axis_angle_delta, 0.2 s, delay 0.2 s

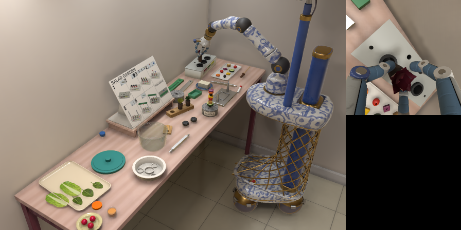R 711 -150 1030, 42 -3 -91, 38 -90 20, 31, tips 0 -25 147, 19 11 146, -21 13 146. Base. Camera -440 2019 2074, 45 -70 -55, -84 -54 0

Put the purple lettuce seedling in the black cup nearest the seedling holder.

position: -0.1 0.1 -0.9; rotation: -0.56 -0.69 0.45 0.2; gripper: 3.0; thumb: 0.0 0.2 0.0; index: 0.1 0.0 0.0; middle: 0.1 -0.2 0.0
base: 0.0 0.0 0.0
